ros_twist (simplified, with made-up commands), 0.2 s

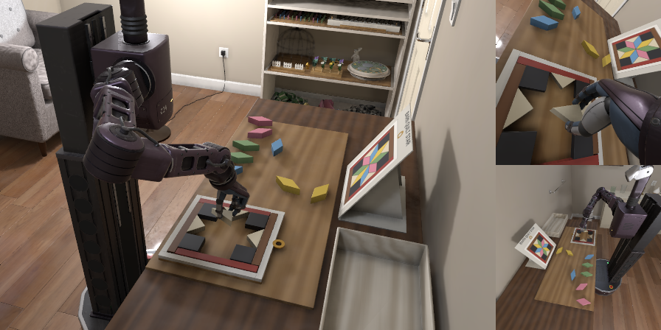R 343 -192 103, -13 -18 -97, 55 81 -23, 29, tips 13 17 104, 20 59 105, 5 59 105, -8 35 51, -18 34 46. Base. Camera 554 -1068 824, -15 83 -54, 98 20 3

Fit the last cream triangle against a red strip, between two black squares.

twist: {linear: {x: -0.019, y: -0.139, z: -0.039}, angular: {x: 0.13, y: -0.06, z: 1.06}}
gripper: {position: 0.015}
thumb: {thumb_x: 0.000, thumb_y: 0.000, thumb_z: 0.000}
index: {index_x: 0.000, index_y: 0.000, index_z: 0.000}
middle: {middle_x: 0.000, middle_y: 0.000, middle_z: 0.000}
ring: {ring_x: 0.000, ring_y: 0.000, ring_z: 0.000}
little: {little_x: 0.000, little_y: 0.000, little_z: 0.000}
cmd_vel: {linear: {x: 0.000, y: 0.000}, angular: {z: 0.00}}
